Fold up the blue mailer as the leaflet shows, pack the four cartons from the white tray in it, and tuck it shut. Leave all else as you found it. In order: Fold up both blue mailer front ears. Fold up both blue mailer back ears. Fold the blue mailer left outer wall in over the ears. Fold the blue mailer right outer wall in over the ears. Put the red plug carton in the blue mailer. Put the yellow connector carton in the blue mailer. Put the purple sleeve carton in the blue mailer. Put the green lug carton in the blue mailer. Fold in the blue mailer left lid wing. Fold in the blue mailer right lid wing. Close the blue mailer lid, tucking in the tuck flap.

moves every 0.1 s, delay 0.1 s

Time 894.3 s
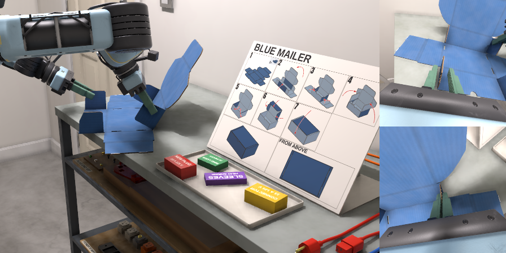C519 R477599573549587507514501401002e471530498 L426600619586550511513500401011e328555668

hold
hold
hold
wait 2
L505498501499500510500e515483503
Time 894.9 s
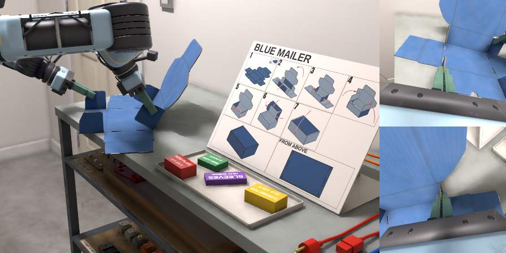C519 R477599573550586507513500401002e470530498 L426600619586550511513500401002e328555668

L510495501497500520500e529469504
L512494502497500524500
L513494502497500524500
L514495502496499525500
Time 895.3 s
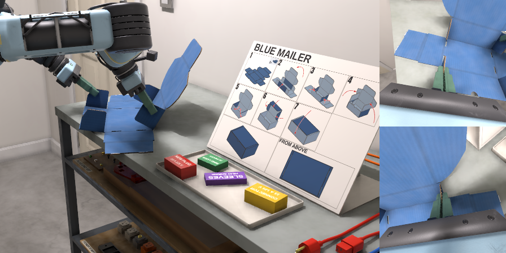C519 R477599573550586507513501401002e470530498 L430598619568572509513501401002e341542668

L514496502496499526500
L515497502496499526500
L515498502497499526500
L515500502497499526500e542487480
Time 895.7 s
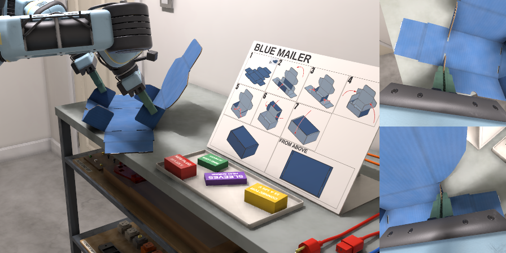C519 R477599573551586507513501401002e471530498 L435596620536593505513500401002e357533663

L515502502497499526500e543492477
Re500498501 L515503502497499526500e543498473
L514505501497499526500e543504469
L513505501498500518500
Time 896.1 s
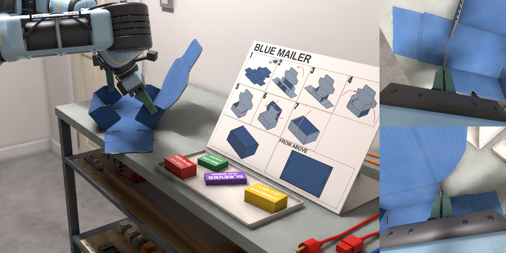C519 R477599573551586507513501401002e470529499 L441597621497600500513500401002e376531652

L510508500
R497502500500499497500 L510509500500499500500
R495502500501499491500 L511512501
R494503500501499487500 L511514501
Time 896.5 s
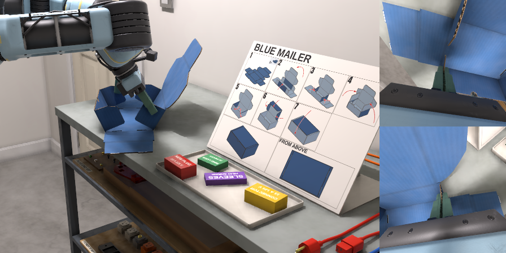C519 R477599573554584508513501401002e470529500 L445598621484599498513500401002e382533647

R494503500501500487500 L510516501
R494504500501500487500 L509517500
R494504500501499487500 L508517500
R494504499501499487500 L506515500
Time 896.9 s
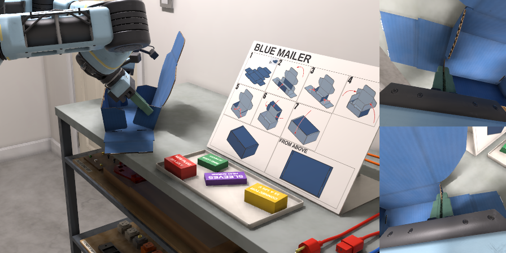C519 R474599573571570510513501401002e468530506 L449602622485599498513500401003e385536644

R495505500501500487500
R496506500501500487500
R497506500501500488500
R499506500501499492500
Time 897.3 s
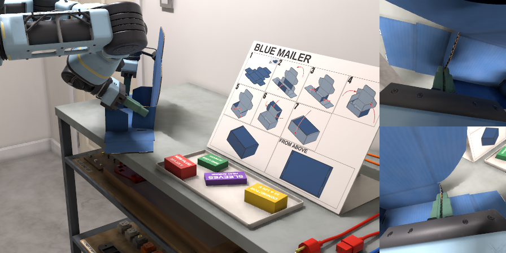C519 R471600572584553511513501401002e465533513 L450603622486599498513500401002e385537644

R501505500500500497500
hold
hold
L500505500500500500524
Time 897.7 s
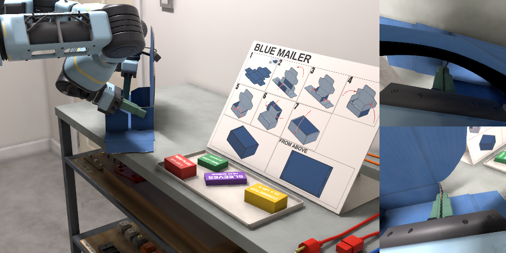C519 R471600572587548512513501401002e465534515 L450603622486599498513500401002e385537644

L500501500
hold
L501494501
L501478503500499498500
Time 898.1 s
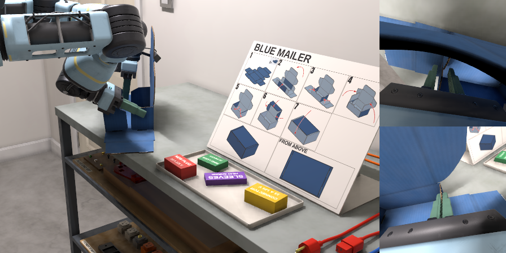C519 R471600572587549512513501401002e465534515 L450603622486599498513500401026e385536644

L502460508498499497496e491478509
L502464515494498492500e480481518
L502479522491497487491
L503490528488497483500
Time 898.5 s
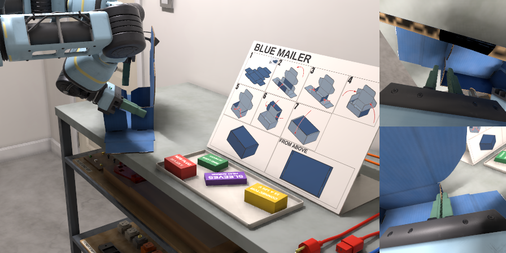C519 R471600572587549512513501401002e465534514 L450589626495600492515493401017e377530652

L504497531487497482496
R502505499501500500500 L504500532486496481500
R503505498504500501500 L504500532486496481487
R503505498505500501500 L502503536485496483500
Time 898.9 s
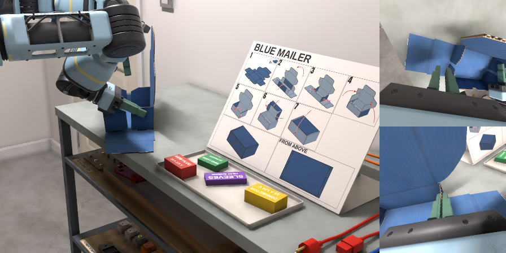C519 R471600572586549513513502401002e466534513 L452587639523594474515470406007e360537662

R503505498505500501500 L500508538484496486500
R503505498505500501500 L498515539483497491500
R503505498505500501500 L497519538482499495500
R503505498 L497525533483500497500
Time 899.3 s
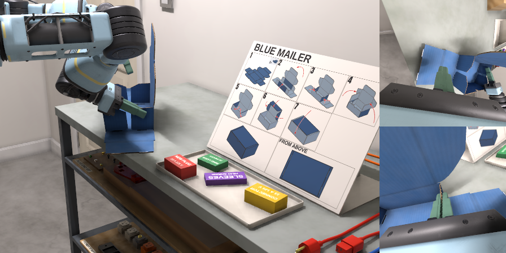C519 R471600571586548516513510401002e467535511 L451591656540579454511446417000e354547664

L498533525487500498500
L498536518490500499500
L499528510494500500500
L500517504497500500500
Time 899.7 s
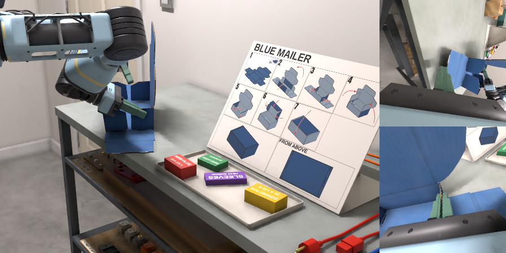C519 R471600571586548517513512402002e467535511 L450604666542567439509430429000e363556658

hold
L500503501
hold
hold
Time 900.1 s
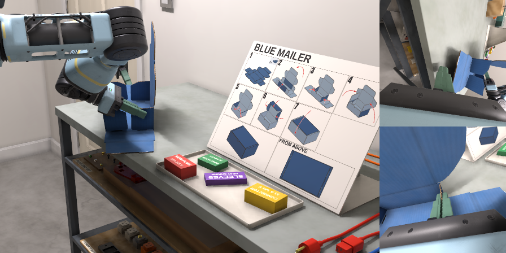C519 R471600571586548518514512402002e467535511 L449607666542566438509429430000e364557657

L501501500
hold
L502501500
hold
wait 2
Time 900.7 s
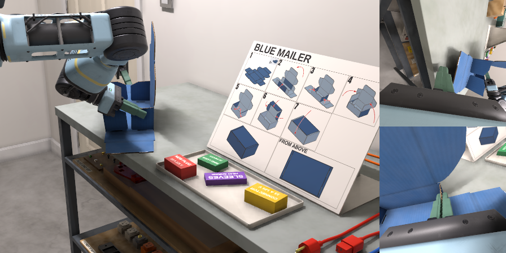C519 R471600571586548518514512402002e467535511 L450607666542566438509429430000e365557656

L503493487e487495509
R502505500 L505485473
R502505501497500500500 L505478469
R502505502494500500500 L505475470
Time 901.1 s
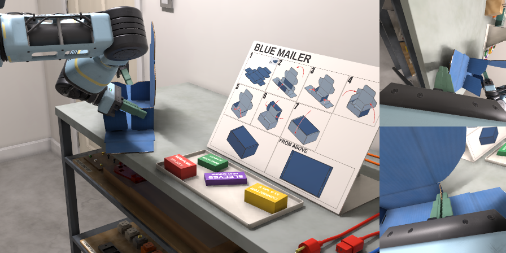C519 R471600571586548517514511402002e467535511 L451603659542567439509430430000e358554661

R502505503492500499500 L505474470
R502505503492500499500 L505478469499500500535
L507486466498499499500
R502505501499500500500 L509497462497499498540e497500501
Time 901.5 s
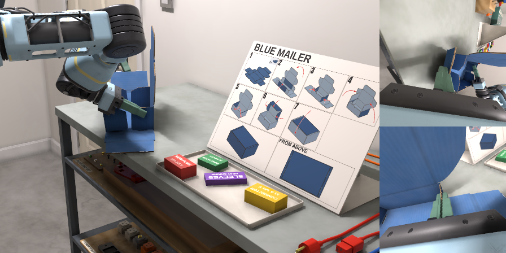C519 R471600572587549512513501401002e465534514 L452592647543566439510429430005e354552663

L510504464497497497540
L510506466496496496540
L510508468495496496534
L510506470496497496500
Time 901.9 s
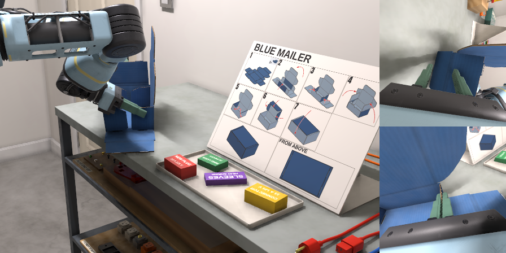C519 R471600572587549512513501401002e465534514 L456593631548561437509425434063e353555663

L509501470498497497500
L509497470501498498497
R501505501499499500500 L506499481507499499500e507488500
L504503493513500501497
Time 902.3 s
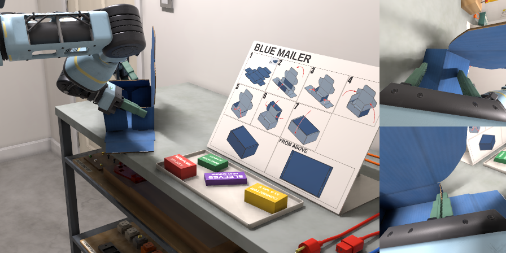C519 R471600572587549511513501401002e465534514 L460593619553559439509425435072e354554662

L502504498516500501500
L502505498516500502496
L502505498516500502500
L503505498517500502494
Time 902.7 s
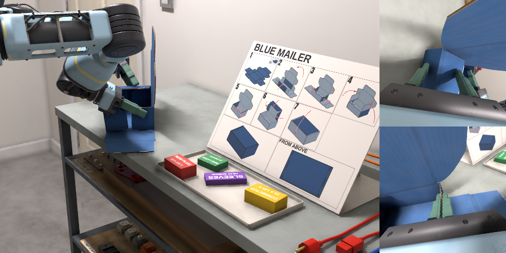C519 R471600572587549511513500401002e465534514 L460595618552572455511442419065e358546662

L503506500517500501500
L503505500516500501492e513483496
L503507501516500501500e513484495
L503508501516500500492
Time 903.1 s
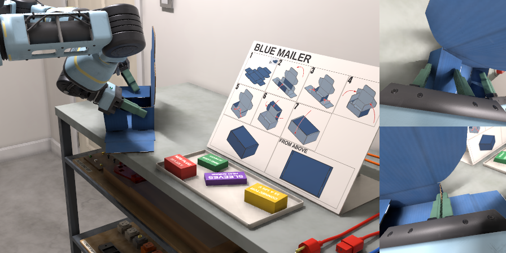C519 R471600572587549511513500401002e465534514 L460597618551582475512464407053e363538661

L503510502517500500500
L503513502516500501490
L502520504516500502490
L501525503515500502494
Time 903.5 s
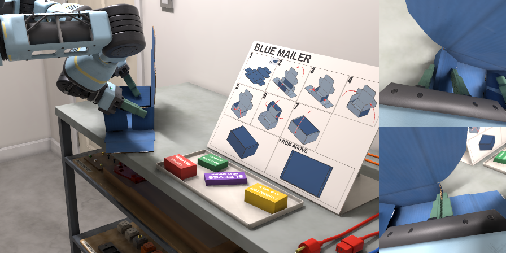C519 R471600572587549511513500401002e465534514 L461600620551586497513488402037e368536658

L500521505509500502500
L500513506502501502487
L500504509
L500502508500500500490
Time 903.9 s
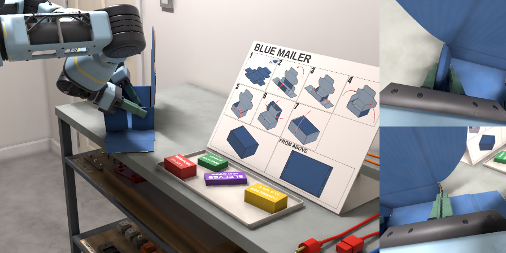C519 R471600572587549511513500401002e465534514 L461606621550586506512499401026e370537657

L500500508501499501490
L500500507502499501490
L501500505502499501490
L501500504502499501491
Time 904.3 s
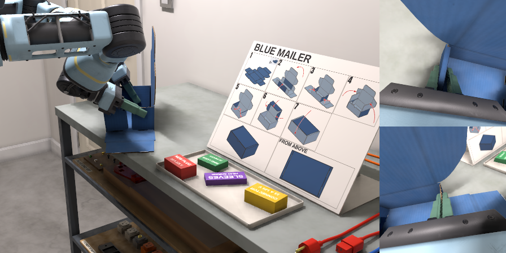C519 R471600572587549512513500401002e465534514 L460605622550586505512498401017e369537657

L501501503502499501492
L501501502501500500493
L501501500501500500495
L501501500501499500495
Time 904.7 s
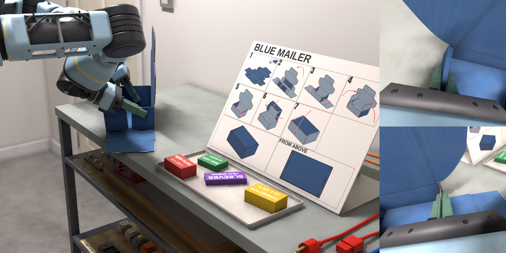C519 R471600572587549512513500401002e465534514 L460605623550587506512500401009e369537657

hold
hold
L501507500e503500498
L501513500
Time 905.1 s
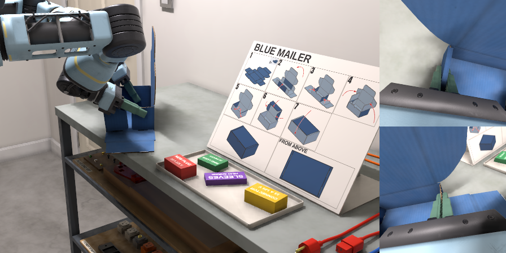C519 R471600572587549512513500401002e465534514 L460605623550587507513500401009e369536657

L501520500
L501525500
L501524500
L500521500
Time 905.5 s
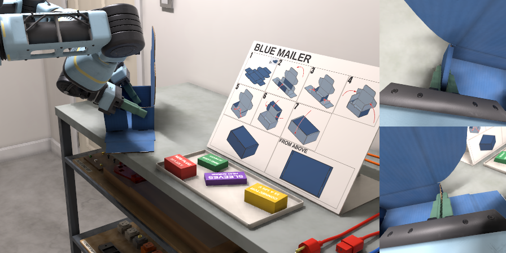C519 R471600572587548512513500401002e465534514 L461607623551586507512501401009e370538657

L500517500499499502500
hold
hold
R502501501500500500500
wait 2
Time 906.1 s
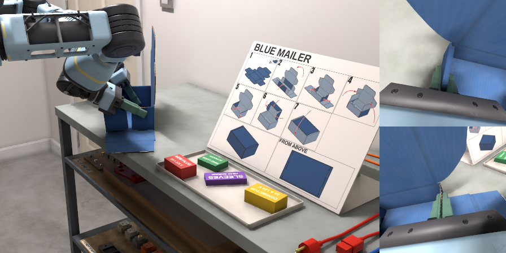C519 R471600572587549512513501401002e465534514 L461608623551586507512501401009e370538657

hold
R502501501500500500500
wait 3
R502501501500500500528
L500513499
L500510499
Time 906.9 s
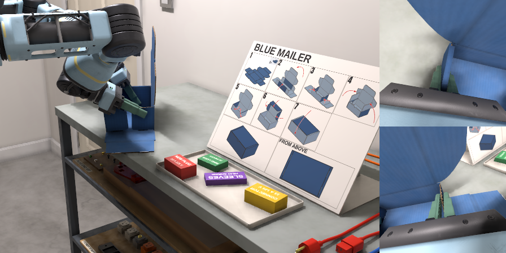C519 R471600572586549512513501401021e465534514 L461608623550586507512501401009e370538657

L500507499
R499498500 L500505499
R491481497e497477504 L500504499
R484465494500499502496e495458503
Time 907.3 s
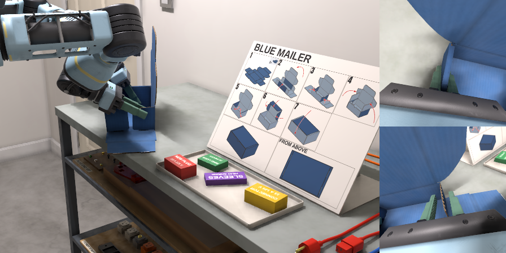C519 R470597572586549512513501401030e465530515 L461608623550586507513500401009e370538657

R483465488502497508500e502460484 L500504500
R487475481505496515495
R493485475507495520500
R496491472508494522495 L499504500500499501500
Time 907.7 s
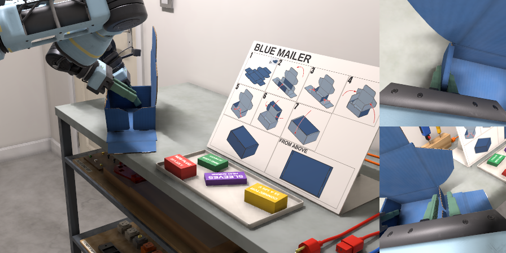C519 R464584564575563521518510402022e468517500 L461608623550586507513500401009e370538657

R495493472509493523500 L493503499498495500500
R495493472509493524496 L485501498496491500500
R495493472509493524500 L482500497494489499500
R496494472509493523487 L482500497494488499500
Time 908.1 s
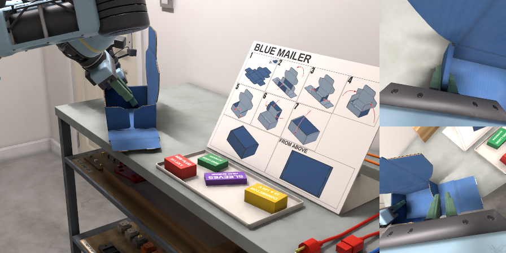C519 R462581552546581537522530407013e470517465 L456608622550586508524495403009e366539659

R504498473510492520500 L482500497495488499500
R515503475511490517500 L482502497495489499500
R526510477512489512500 L484502497495490499500e490502505
R534514480512488507500 L485503498495490499500
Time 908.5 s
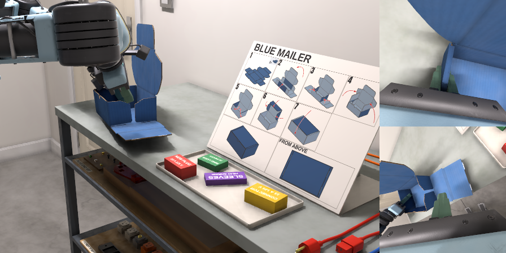C519 R468582541519582554525550417000e460526435 L448608621551586510540487409009e362541661

R535517483512489505500 L489503499497493499500
R531519486511490504500 L495503500498497500500
R528520487510491503500 L499503500499499501500
R522530490509494503500
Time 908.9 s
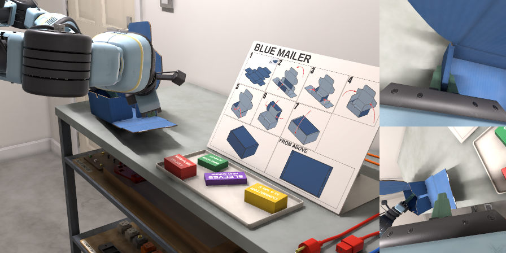C519 R482589534505572569532564431000e453533426 L446608620551585511545484412009e360542662

R515542493508496503500
R507538497505498502500
R502522499
R500509500501500500500
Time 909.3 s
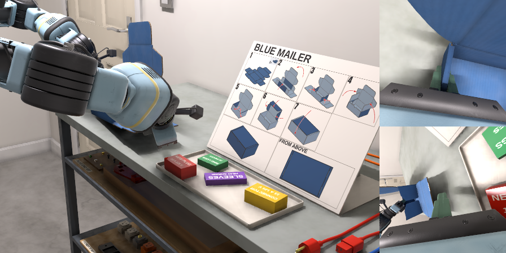C519 R486603532500566575532571437000e455538427 L446608620551585511546484412009e360542662

hold
hold
hold
R493495513
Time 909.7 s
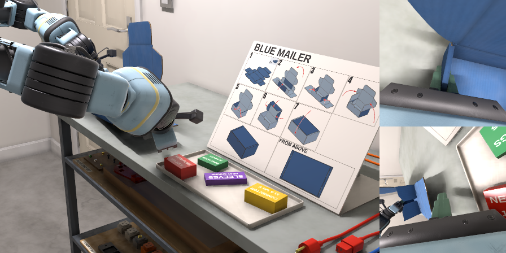C519 R486604532500566575532571438000e454538427 L446608620551585511546484412009e360542662

R487490526 L500503500500500502500
R485484530 L500503500503500503500
R486480528 L500504500507501505500
R486479528 L500504499509501506500
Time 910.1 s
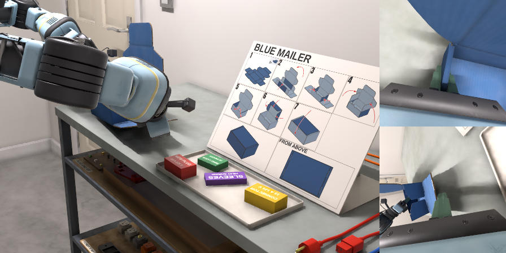C519 R480597543500566575532571437000e459536433 L446608621549586517546491412009e363541661

R486483530500500500539e513488521 L501504498508500506500
R485490532501500500500e514490524 L501503497
R486498534503501499540 L501503498500501501500
R487504533505503499540
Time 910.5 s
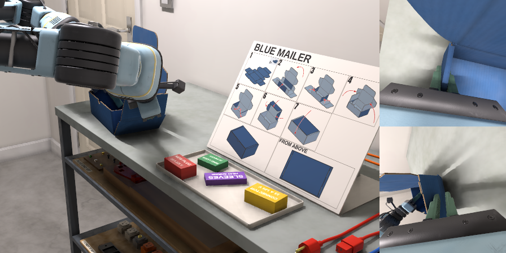C519 R474593557501565576532572438028e464532443 L446608620545586524547500412009e367540658

R488506533506504499540
R490507531505504499533
R491505530505504499500
R491500529504503499500
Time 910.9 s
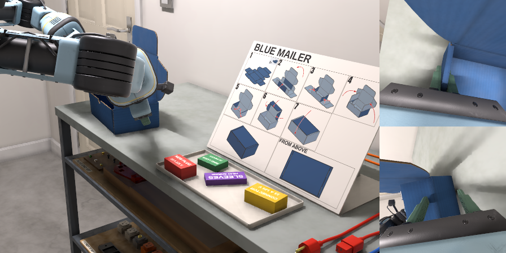C519 R469595570507558581530576443075e468541452 L446608621545586523547499412009e367540659

R490497527501502498496 L500503498
R495499517494502495500
R499503507488501493494 L500503498499501501500
R501505503486500492500e507484524
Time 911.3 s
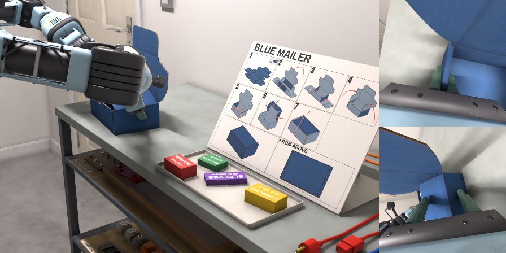C519 R467594577513563576533570437068e470543461 L446608621545586524547501412009e367540658

R501505502485500492495e506483525
R501505502485500492500e505484526
R501504502485500491495
R502506501485501491500
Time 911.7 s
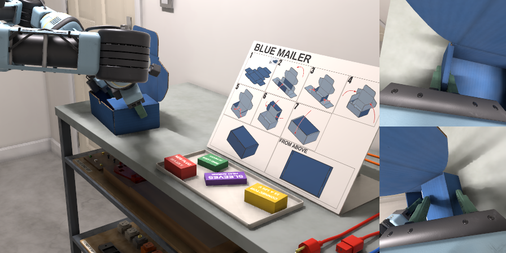C519 R467596578522576561540550423059e473536472 L446608621545586524547500412009e367540658

R502506501486500492493
R503508500486500491500
R503509499486500491491
R504511498486501491500
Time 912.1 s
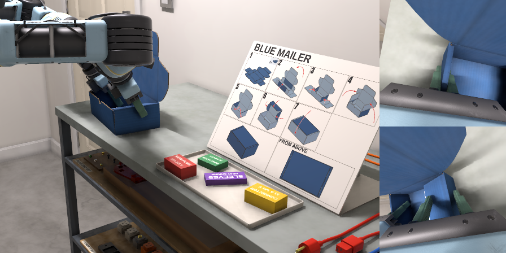C519 R467598578533584544545527415045e473532483 L446608621544586525548501412009e367540658

R504513499486500491490
R504519497485500492489
R503523497486500493495
R503519495491500496500
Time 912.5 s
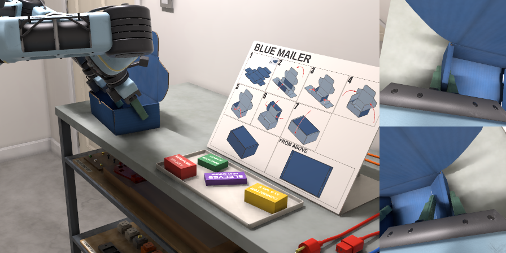C519 R468605577544586526546503411032e471531495 L446608620545586524547500412009e367540658

R503509493496500499490
R505502492499500500488
R505500492499500500490e501495494
R504499494498501500490
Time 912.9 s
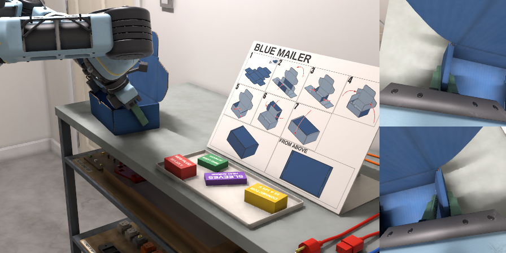C519 R469607575544586526547502412023e472531494 L446608620545586524547500412009e368540658

R503498496497501499490
R503499497498501499490
R502500498498501499491
R502501499498501500492
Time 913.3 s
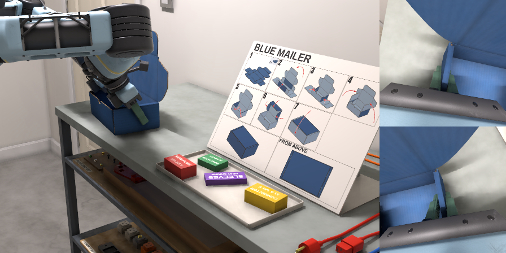C519 R470606574544586524546501411012e472530494 L446608620545586523547500412009e367540658

R501501500499500500494
R501500501500500500495
R501500501500501500495
R501501501500501500495
R500506501
R500512500
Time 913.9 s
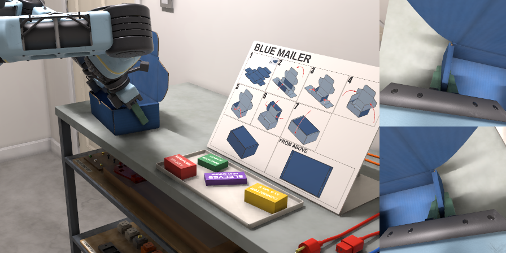C519 R470606574544586524547501412009e471530494 L446608620545586524547500412009e367540658

R500518500
R500523500
R500522500499501501500
hold
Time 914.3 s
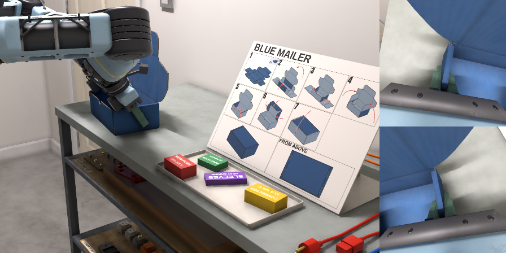C519 R470609574546586524547500412009e471532495 L446608620544586524547500412009e368540658

hold
hold
R500507500499501501519 L500502500499501501519
R500500500 L500501500
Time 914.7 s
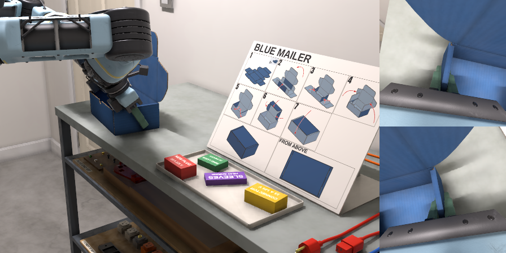C519 R470609574545586524547500412017e471533495 L445608620544587523547500412014e367540658

R501497500 L501499500
R499494499 L499496500
R488476494 L491479495e496485503
R477455488 L482462490e492476505
